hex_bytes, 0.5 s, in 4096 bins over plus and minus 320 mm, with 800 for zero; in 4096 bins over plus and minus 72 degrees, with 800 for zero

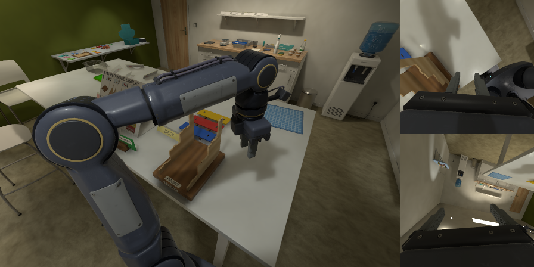R 466 282 -86, 50 16 85, -84 34 42, 110. L 136 331 336, 14 99 3, 25 -1 -97, 34. Base. Head 37 39. Camera 616, 0 64 77, 100 0 0

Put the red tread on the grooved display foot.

8008007FD8008008000007FE8017FF800800800B1C87F62D958800800
